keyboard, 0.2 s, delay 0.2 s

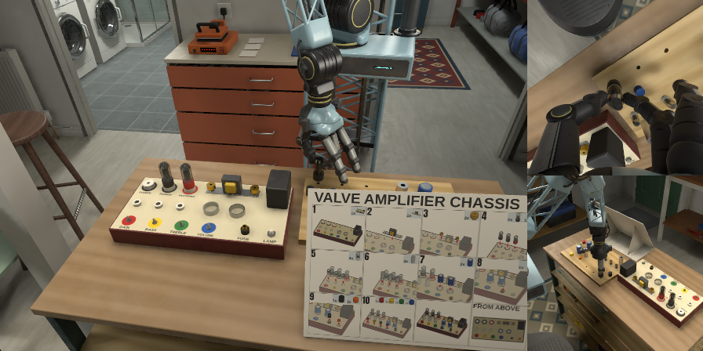R 130 604 849, 4 100 -4, 72 -5 -70, 22, tips 0 -23 175, 30 103 173, 0 22 177, -30 102 173. Base. Camera 708, -3 61 79, 100 5 0

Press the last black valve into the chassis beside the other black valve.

> a38 r19 s2 e2 x14 index 0 -1 1 ring 0 -2 1
